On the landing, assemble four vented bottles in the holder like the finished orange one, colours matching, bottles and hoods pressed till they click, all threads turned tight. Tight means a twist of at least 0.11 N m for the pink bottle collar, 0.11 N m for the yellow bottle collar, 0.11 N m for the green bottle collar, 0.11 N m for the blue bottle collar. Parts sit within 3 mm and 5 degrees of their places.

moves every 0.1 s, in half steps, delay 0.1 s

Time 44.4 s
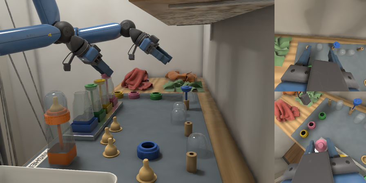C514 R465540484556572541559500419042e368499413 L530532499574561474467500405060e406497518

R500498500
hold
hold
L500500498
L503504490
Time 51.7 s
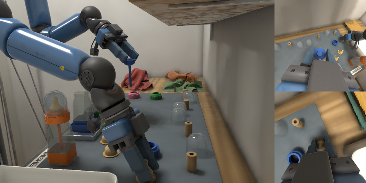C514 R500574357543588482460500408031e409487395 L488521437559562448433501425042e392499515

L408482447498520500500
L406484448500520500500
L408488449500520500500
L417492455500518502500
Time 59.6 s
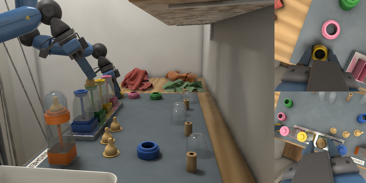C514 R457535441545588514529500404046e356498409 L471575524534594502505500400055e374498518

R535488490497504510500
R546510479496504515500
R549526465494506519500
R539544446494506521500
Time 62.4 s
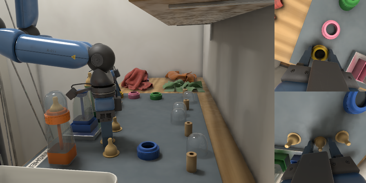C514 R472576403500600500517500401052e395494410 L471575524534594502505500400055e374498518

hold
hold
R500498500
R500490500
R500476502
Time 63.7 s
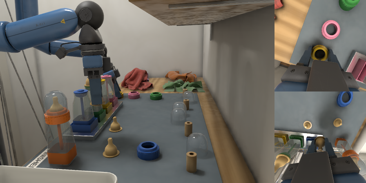C514 R465546410500600500512500401031e385497412 L471575524534594502505500400055e374498518

R452462539500504502500
R450484539500504500500
R461496530
R476498519
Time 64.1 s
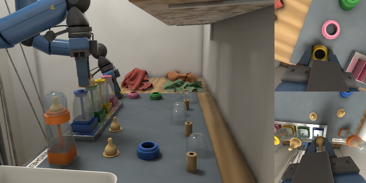C514 R455537418500600500509500400031e378498413 L471575524534594502505500400055e374498518

R489498509502502502500
R498500502
hold
hold
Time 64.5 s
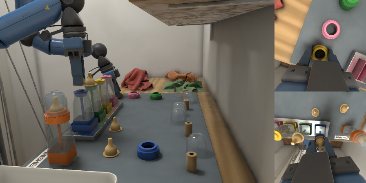C514 R452536420500600500508500400031e375499413 L471575524534594502505500400055e374498518

R500510500
R500520500
R500522500
R500520500500500500515
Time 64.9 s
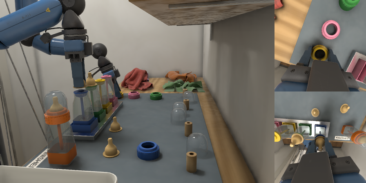C514 R452539420500600500508500400031e375499413 L471575524534594502505500400055e374498518

R498514500
hold
R500500500
hold
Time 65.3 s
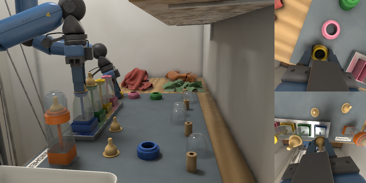C514 R452541420500600500508500400038e374499413 L471575524534594502505500400055e374498518

hold
R500498500
R500490500
R500478500
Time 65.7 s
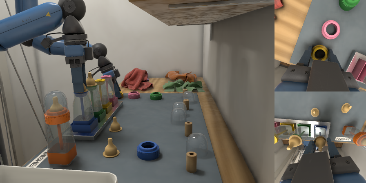C514 R452541420500600500508500400046e374499413 L471575524534594502505500400055e374498518

R502466500500500498500
R506460499500500496506
R519470494500504498500
R533486486500508500500
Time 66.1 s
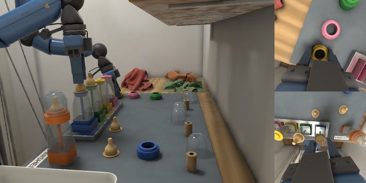C514 R453534420502600500508500400046e375499413 L471575524534594502505500400055e374498518

R542508475500510502500
R547526465500512502500
R545542451498514502500
R540554437498516502500
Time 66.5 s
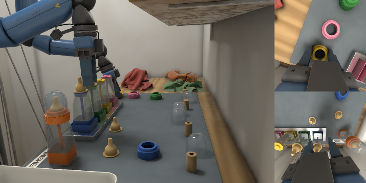C514 R462537414500600500499500400052e383497413 L471575524534594502505500400055e374498518

R535560432500518500500
R533564432500518498500
R531564432500516498500
R531562432500516498500
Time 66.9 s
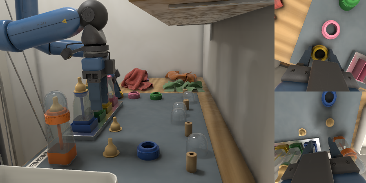C514 R470551399499600500486500401052e390496410 L471575524534594502505500400055e374498518

R528556441498514498500
R523546453498512498500
R515530466500508500500
R508516479500504500500
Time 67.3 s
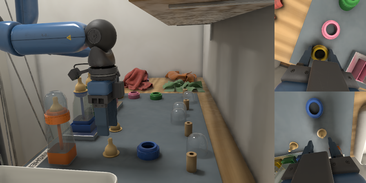C514 R475562387500600500476500403052e398493406 L471575523534594502505500400055e374498518

R503508492
hold
hold
hold
hold
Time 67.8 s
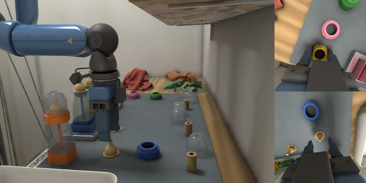C514 R476564385500600500475500403052e400493405 L471575524534594502505500400055e374498518

R500510500
R500522500
R502538500
R502548500
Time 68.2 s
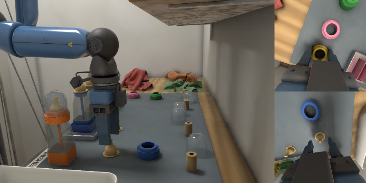C514 R476567385500600500475500403052e400492404 L471575524534594502505500400055e374498518

R500542500
R498528500500500498477
R500514502
hold
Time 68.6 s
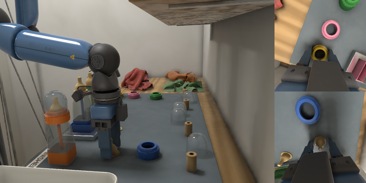C514 R476575385500600500475500403052e402491404 L471575524534594502505500400055e374498518

R500500500
hold
hold
hold
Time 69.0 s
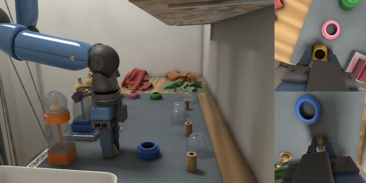C514 R476576385500600500475500403031e402491404 L471575524534594502505500400055e374498518

hold
R500498500
R500488500
R500474502
R499460510500498500500
R497448524500494500500
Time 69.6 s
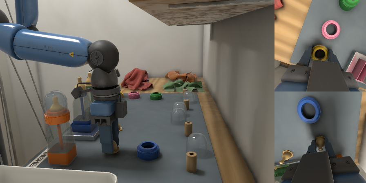C514 R476572386501600500475500403031e401492404 L471575524534594502505500400055e374498518

R493448551500486502500
R492452575500480502500
R490454592500476500500
R488452598500474500500
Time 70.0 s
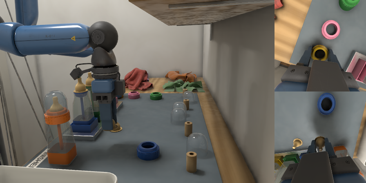C514 R475561399500600500487500401031e397494408 L471575523534594502505500400055e374498518

R488454598500472500500
R488456598500472500500
R488456600502474502500
R488456600502474502500
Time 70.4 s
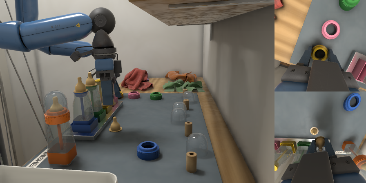C514 R472550420501600499508499400031e392495414 L471575524534594502505500400055e374498518

R486456598500472500500
R482458598500472500500
R474462597502474502500
R466468594502474502500
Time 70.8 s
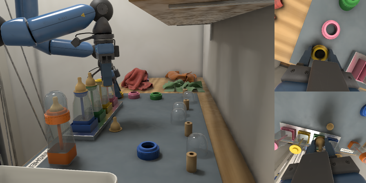C514 R469541442500600499528499404031e393495419 L471575524534594502505500400055e374498518

R461478585500476500500
R461486570500480500500
R471492547502486500500
R483496528502490502500
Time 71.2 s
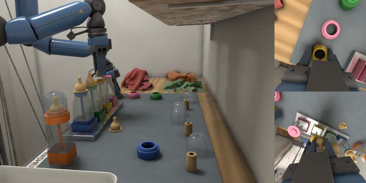C514 R461536459501600499544499410031e391495424 L471575524534594502505500400055e374498518

R491500513
hold
hold
hold
R502510500
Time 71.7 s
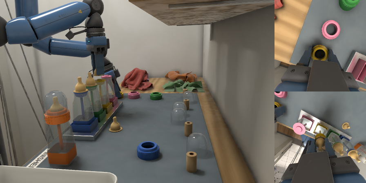C514 R459536462500600500547500412031e391495425 L471575524534594502505500400055e374498518

R502520500
R500522500
R500520500500500498515
R500512500
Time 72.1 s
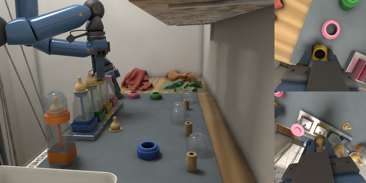C514 R459540462500600500547500411031e390495425 L471575524534594502505500400055e374498518

hold
hold
R500500500
hold
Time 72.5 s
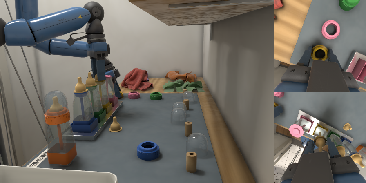C514 R459541462500600500547500412046e390495424 L471575524534594502505500400055e374498518

R500498500
R500488500
R500474500
R502458496500502502500
R505448489500504502504
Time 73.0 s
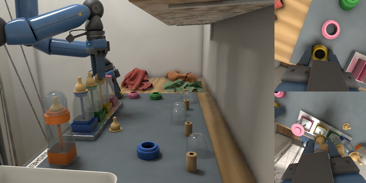C514 R459538462500600500546500411046e390495425 L471575524534594502505500400055e374498518

R512454477502506496500
R516468464503510494500
R519492452500512498500
R522514443497514506500
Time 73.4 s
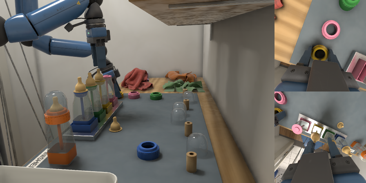C514 R462529457503600502542500409050e391495424 L471575524534594502505500400055e374498518

R524536443494516515500
R527552447492516521500
R525562449492516521500
R523566447496516515500
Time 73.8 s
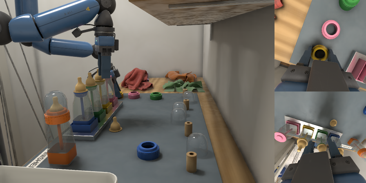C514 R467538443490599497530500405050e397494422 L471575524534594502505500400055e374498518

R524572443497518510500
R526576441497518510500
R524572445497516510500
R521560454497514508500
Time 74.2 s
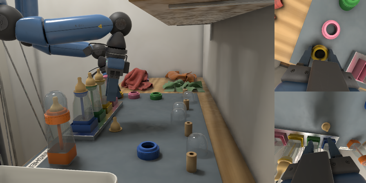C514 R473554431480598497517501401050e405491419 L471575524534594502505500400055e374498518

R515542468498510504500
R508524481498506502500
R503510492
hold
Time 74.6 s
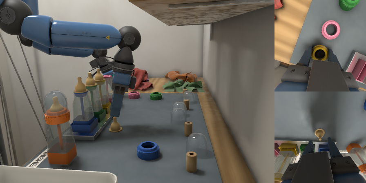C514 R476563424476597497510500401050e412487418 L471575523534594502505500400055e374498518

hold
hold
hold
R498510500
R496522500
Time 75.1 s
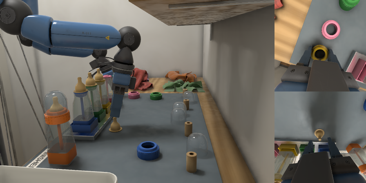C514 R476563424476597497510500401050e412487418 L471575524534594502505500400055e374498518

R496538500
R496548500
R494542501
R496528500502500500479
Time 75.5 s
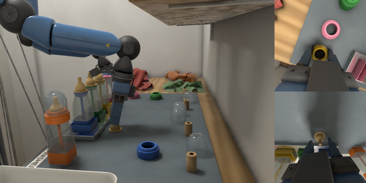C514 R475571424476597497510500401050e414486418 L471575524534594502505500400055e374498518

R498514500
R500506500
hold
hold
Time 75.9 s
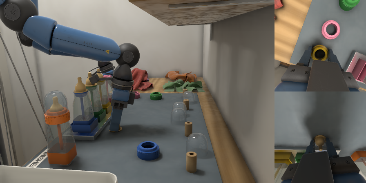C514 R474575424476597498510500401031e416485418 L471575524534594502505500400055e374498518

hold
R500498500500500500497
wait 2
R500490500
R498476500
R499458508500498500500
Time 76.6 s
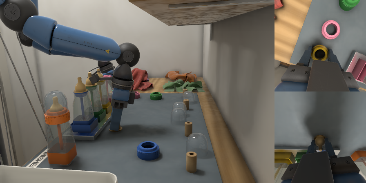C514 R474574424476597498510500401031e415485418 L471575524534594502505500400055e374498518

R498446520500496500500
R499440544498490500500
R497442567498482500500
R498442581500478502500
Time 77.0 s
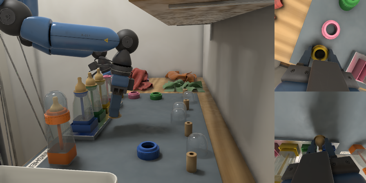C514 R474563429477597497514500401031e411488419 L471575523534594502505500400055e374498518

R497442585500478502500
R497442587500478500500
R495442589500478500500
R491444589502478502500
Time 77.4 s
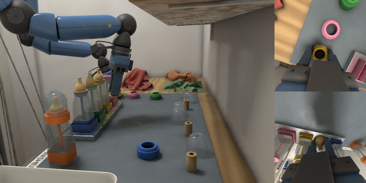C514 R473552445477597493529499404031e411486427 L471575524534594502505500400055e374498518

R481450586502478502500
R472456581502478498500
R466466576502478498500
R463478568502480496500
